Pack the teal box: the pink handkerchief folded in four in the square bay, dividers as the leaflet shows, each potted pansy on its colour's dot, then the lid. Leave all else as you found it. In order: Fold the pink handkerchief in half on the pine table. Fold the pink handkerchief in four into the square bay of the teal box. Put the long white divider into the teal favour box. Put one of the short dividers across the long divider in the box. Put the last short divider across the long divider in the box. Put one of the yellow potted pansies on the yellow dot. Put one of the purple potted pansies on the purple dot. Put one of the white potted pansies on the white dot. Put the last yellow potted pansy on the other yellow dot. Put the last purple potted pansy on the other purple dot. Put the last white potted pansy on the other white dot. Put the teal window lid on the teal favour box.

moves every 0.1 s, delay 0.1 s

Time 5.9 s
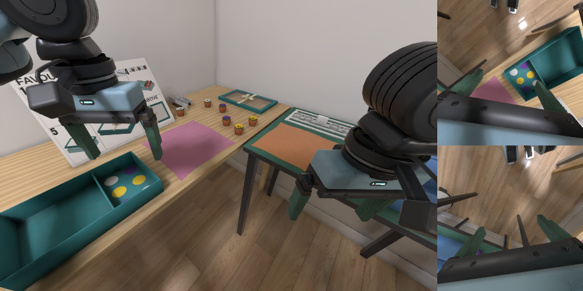C538 R545567282500600500400500502110e618524263 L453550303500600499400500502110e386511270 E501538

hold
R500497500e499505503 L500497500e500506504
R500489500e498510506 L500489499e502513510
R500482500e496508507 L500481500e505514513
R500477500e494504507 L500476500e507510512
R500476500e493500506 L500476500e508505510
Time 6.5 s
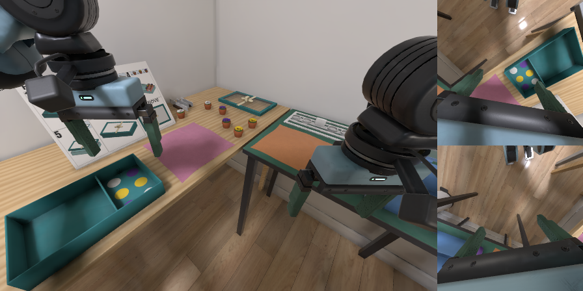C538 R545566283500600500400500502110e617531266 L454549304500600500400500502110e387520274 E501538

R500477500e493498505 L500478500e508501508
R500482500e495497503 L500483501500500500500e505495504
R500490500e496501502 L500490501e502493500
Re495506503
hold
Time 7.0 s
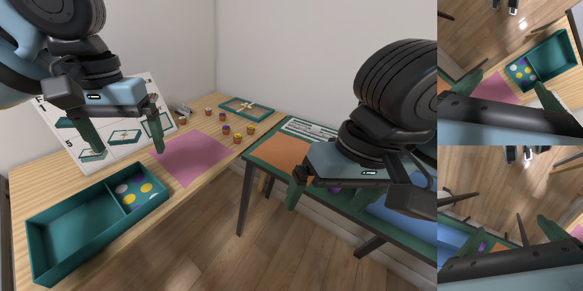C538 R545567286500600500400500502110e614541271 L454550307500600500400500502110e391530280 E501538

hold
hold
hold
L500500500 E500506
E499526
E497549
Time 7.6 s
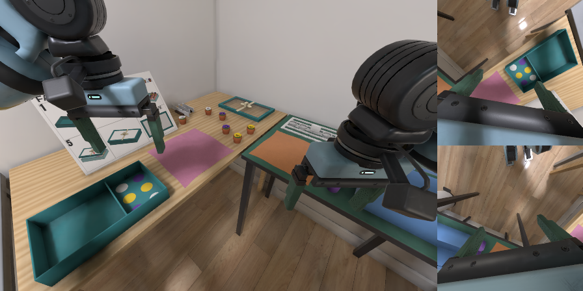C539 R545567287501600500400501502110e613542272 L454550307500600500400500502110e390530281 E501539

E496561
E497551
hold
hold
hold
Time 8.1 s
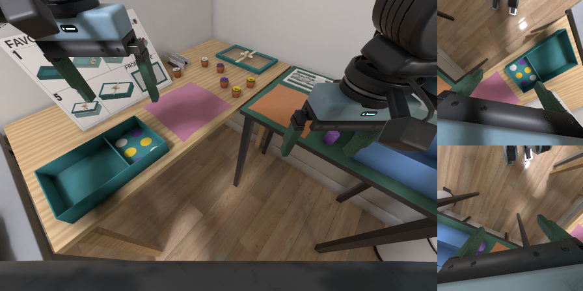C553 R544561290501600500400501501110e613537277 L452545310500600500400500500110e390524282 E500553

hold
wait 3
B503499501
B511498505
B523496510
B535495515
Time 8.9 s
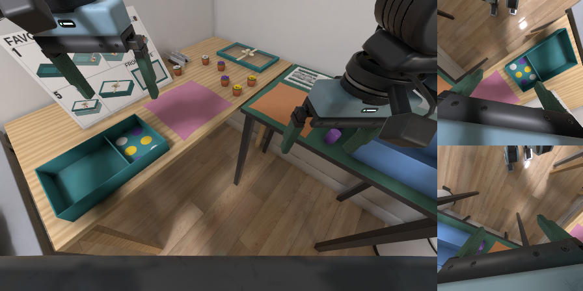C553 R544561291501600500400501501110e613537276 L452544310500600500400500500110e390524283 E500553

B544493519
B552492522
B558491525
B563491527
B565490528
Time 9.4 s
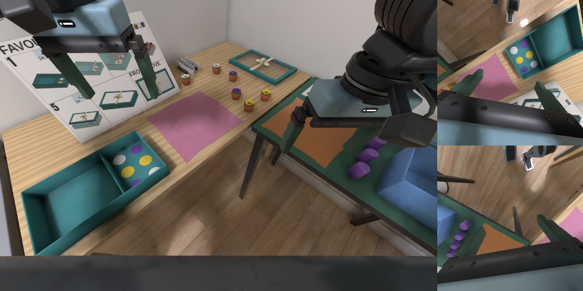C553 R544561291500600500400500501110e612536277 L452544310500600500400500500110e390524283 E500553

B565490528
B563491527
B559491526
B552492523
B544493519
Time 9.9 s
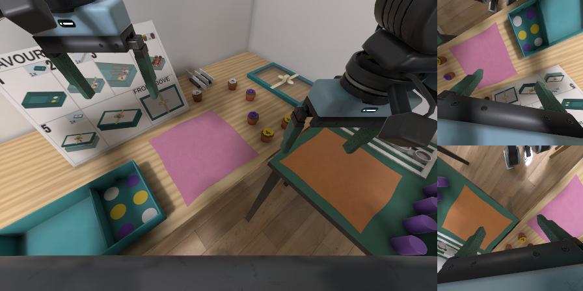C553 R544561290501600500400501501110e613536273 L452544310500600499400500500110e390523280 E500553

B535494515
B525496511
B514498507
hold
hold
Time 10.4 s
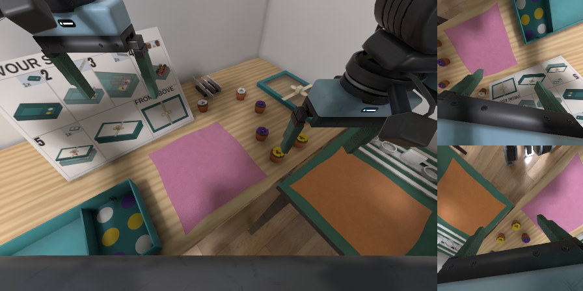C553 R544561290501600499400501501110e613536276 L452544310500600499400500500110e390523282 E500553

hold
hold
hold
hold
hold
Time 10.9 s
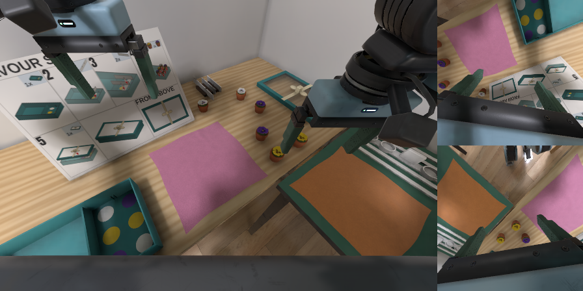C553 R544561291500600500400501501110e613536277 L452544310500600500400500500110e390524282 E500553

R495503499500498500460 L503505503500498500460e500496499
R489506499500496500460e495496504 L506511507500496500460e501494499
R481510499500492500460e491489506 L509517512500492500460e501491498
R475513498500489500460e487485508 L513524516500489500460e505490500
R468518497500487500461e481484512 L517531520500487500460e512495506
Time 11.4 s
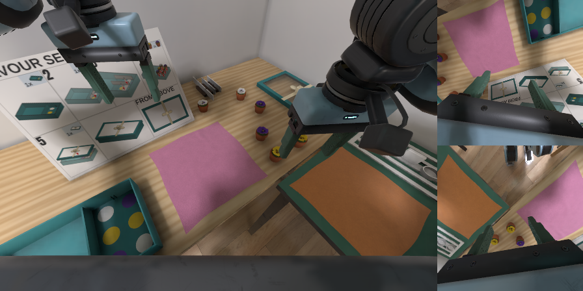C553 R538564290501600500400501492067e610534279 L455550314500600499400500491074e390521282 E500553

R464520497500485500500e474493516 L519535523500485500468e514505509
R461521497500484501500e467504519 L520537524501484500500
R460522497500484501500 L520539525501484500500
R460522497500484501500 L520538525501484499500
R462521497500484500500 L520538524500484499500
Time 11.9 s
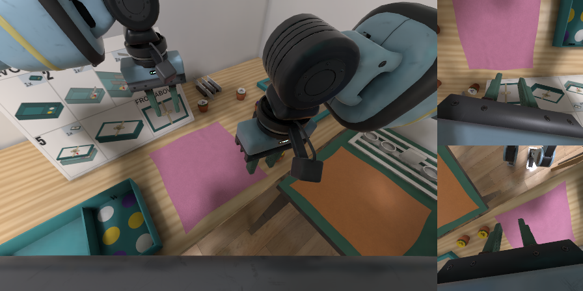C553 R517575288500600500407500464035e595533288 L466570326500600500407500464035e399524288 E500553

R467520497500486500500 L518535520500486500500
R474519498500489501500 L514530516501489500500
R485516499501494501500 L509522509501494500500
R494513499 L504515504
R498508499500499501500 L501508501
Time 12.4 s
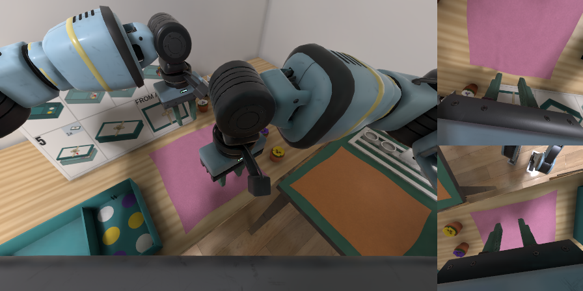C553 R504586287500600500416500446035e580539293 L473585335500600500416500446035e409532292 E500553

L500503500e500498500
R500500500500500500500 L500500500500499499500
hold
L500501500500500500500
L500500500
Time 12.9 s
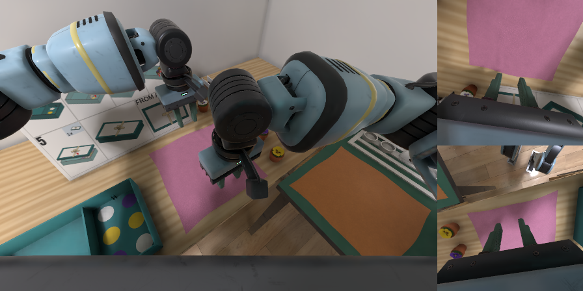C553 R503587287500600500416500446035e580540293 L473587335500600500416500446035e409533292 E500553

hold
hold
R500506500 L500506500
R500513500 L499513499
R500521500 L498522499
R500527500 L498527500
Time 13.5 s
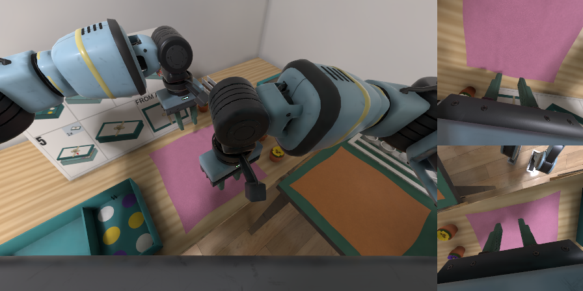C553 R503592287500600500416500446035e580543293 L472592335500600500416500446035e408536292 E500553

R500528500e501511499 L498528499
R500523500e501509499 L499523500
R500518501 L500519500
R500514500500501500500 L501514500
R500508500 L500508499
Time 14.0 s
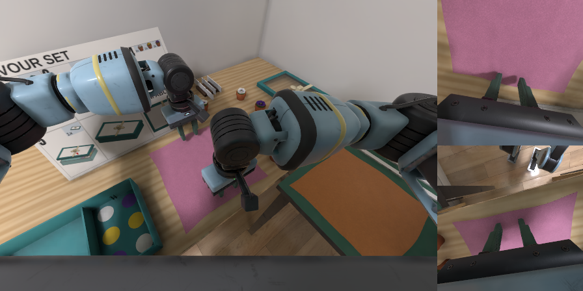C553 R503603287500600500416500446035e580548293 L472603334500600500416500446035e408541292 E500553

hold
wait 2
R500500500
R500502500 L500502501
R500504500 L500505501
R500505500 L500506500
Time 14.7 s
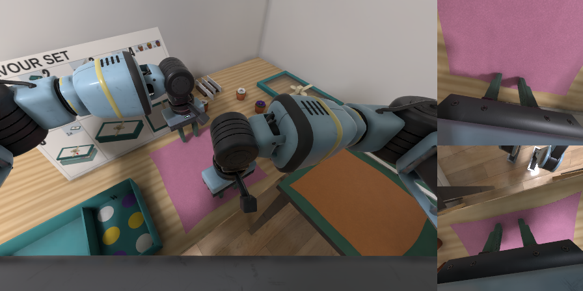C553 R503605287500600500416500446035e580550292 L472605334500600500416500446035e408542292 E500553

R500505500 L500506499
R500505500 L500506500
R500505500 L500507500
R500506500 L500508500
hold
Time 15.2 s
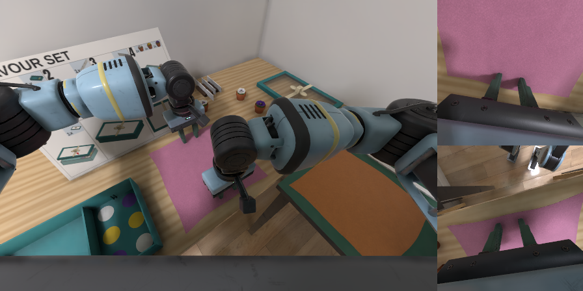C553 R503607288500600500416500446035e580551293 L472607335500600500416500446035e408544293 E500553

hold
R500506500500500500495 L500508500500500499495
hold
R500506500499500500495
R500506500499500500495 L501508500500500500495
hold
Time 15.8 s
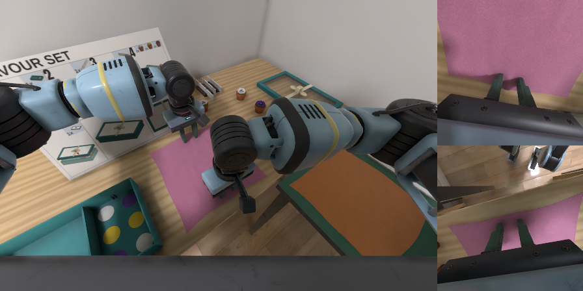C553 R503606288500600500416500446026e580551293 L472606335500600500416500446026e408544293 E500553

R501506500500500500495 L501508500500500499495
hold
R501506500500500500495 L500508500500500500495
hold
R500506500500500500495 L500508500500500499495
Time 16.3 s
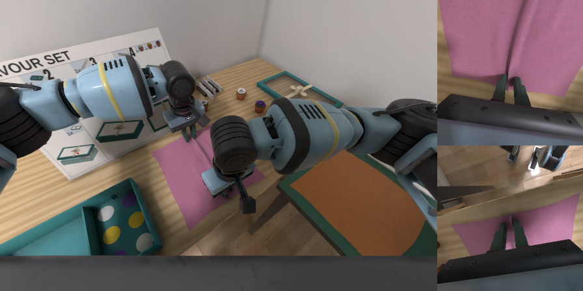C553 R503606287500600500416500446017e580551293 L472606335499600501416500446016e409544293 E500553

hold
R501506501499500500497 L500508500499500500497
hold
R501506501500500500497 L500508500500500500497
hold
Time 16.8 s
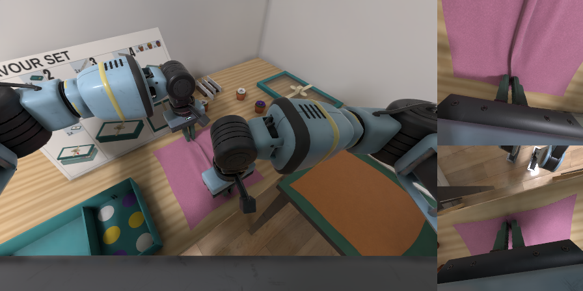C553 R503606287500600500416500446005e580551293 L472606335500600500416500446004e409544293 E500553

L499508500499500500497
hold
R501506501499500500497
L499508500500500500500
hold
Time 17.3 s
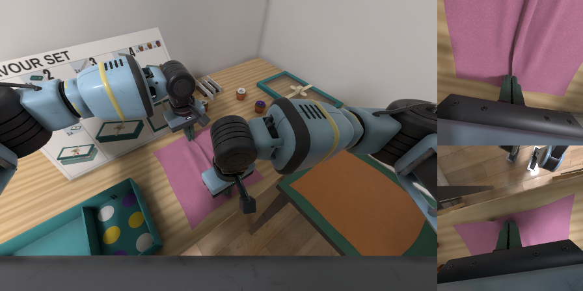C553 R503606287499600500416499446002e580551293 L472606335500600500416500446002e409544293 E500553

L499508500500500500505
hold
R501506501500500499505
hold
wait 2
R501499501 L499501500
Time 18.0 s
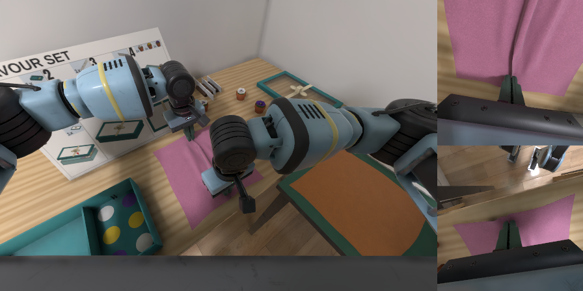C553 R503606287500600500416500446002e580551293 L472606335500600501416501446002e408544293 E500553

R502491501 L500493500
R506479503 L504480503
R511468506 L510468506
R516460509 L516460509e519478506
R519456512 L520456512e524475506
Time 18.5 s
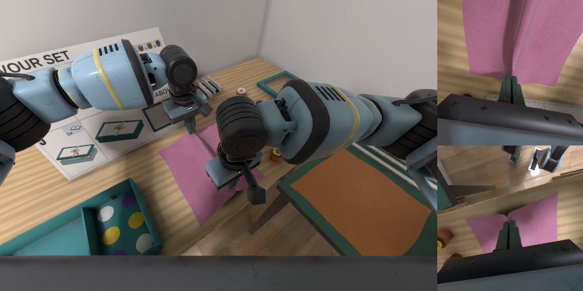C553 R507596289500600500416500446002e582546292 L475596336500600501416500446002e410540293 E500553

R520455513500500500500 L520455513e526476505
R520454513 L520455512e528477504
R520455512 L520454512e531477503
R517459510e514469492 L517459510e528478501
R501480500e501474497 L501480500500500500500
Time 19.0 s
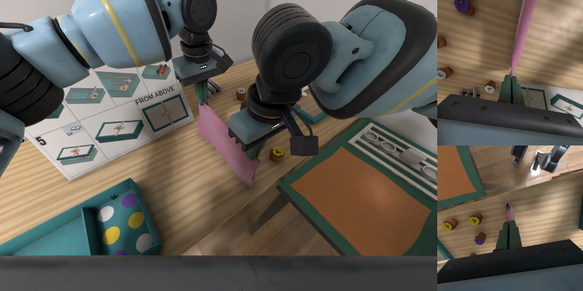C553 R517571296500600500416500446002e592533289 L486572343500600500416500446002e425527295 E500553

R482505489e487489504 L482505489
R470519483 L470519484
R468522481 L468522482
R469524479 L469523480
R470523479 L469523480
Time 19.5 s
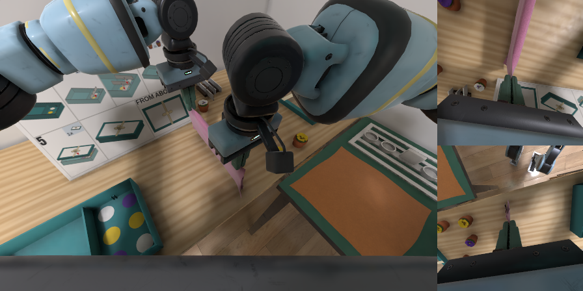C553 R506576289501600500416501446002e584528291 L475576336500600501416500446002e414528293 E500553

R471523481 L471524482e466508488
R474525484 L474525484e472509489
R477527486 L476526485e473514488
R478528486 L477528486e477515489
R479527487 L480527488e480512489
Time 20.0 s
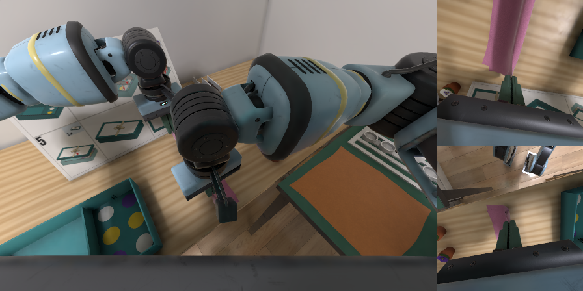C553 R492589280500600500416500446002e568534295 L460590327500600500416500446002e396535287 E500553

R482526488 L482526489
R484524489e481522499 L483524490
R485523490e484520499 L485523491
R488519492e487512499 L488519492
R491514494e490509499 L491514494
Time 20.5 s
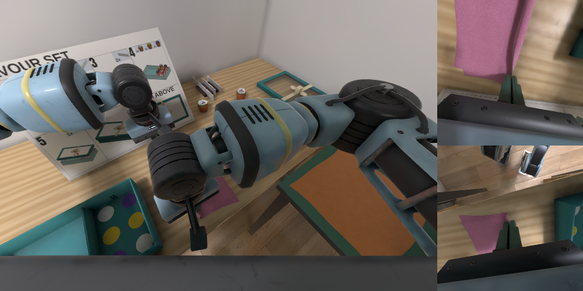C553 R482603274500600500416500446002e557544295 L451603321500600500416500446002e386541281 E500553

R495507497 L495507497
hold
hold
R501500500500500500528 L500500501500500500528
hold
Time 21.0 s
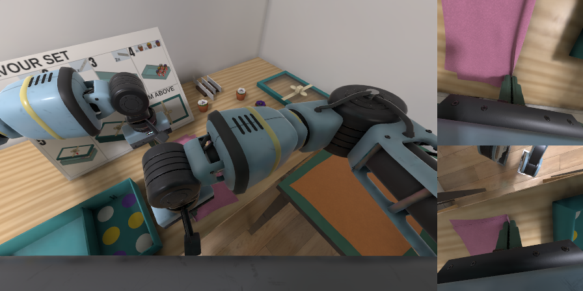C553 R480605273500600500416500446002e554546295 L449606320500600500416500446003e384543280 E500553

hold
hold
R499499500 L500499499
R498494499 L498494498
R496487497 L496487498
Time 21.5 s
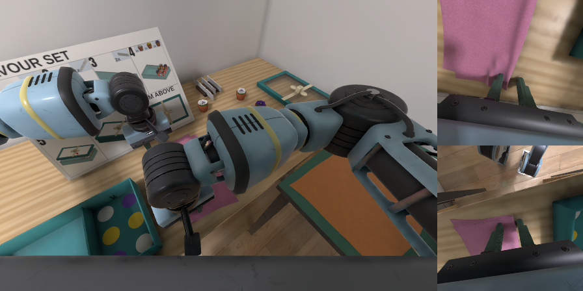C553 R480605272500600500416500446030e554546295 L449605319500600500416500446030e384543280 E500553

R494479496 L494479497
R494473496500500500505 L493473495500501500505
R500471500500496500500 L494470494501504500500
R506472506500492501500 L495471493501508500500e493484494
R511482511500488502500 L495482490501513500500
